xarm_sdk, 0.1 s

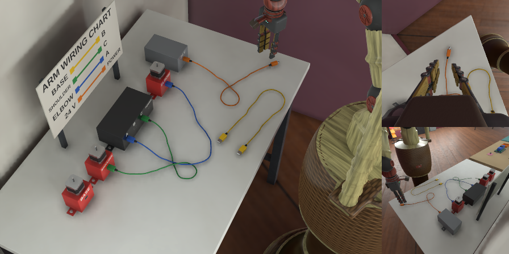R 600 -198 906, 1 0 -100, -100 9 -1, 36. Base. Camera -297 932 2338, 46 -39 -80, -66 -75 -1
arm.set_servo_cartesian([600.3, -198.0, 906.1, -179.7, 0.2, -95.4])
arm.set_gripper_position(229)
base.move(0.0, 0.0, 0.0)

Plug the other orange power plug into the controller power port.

arm.set_servo_cartesian([585.3, -217.1, 904.4, -180.0, -0.1, -105.9])
base.move(0.1, 0.0, 0.0)
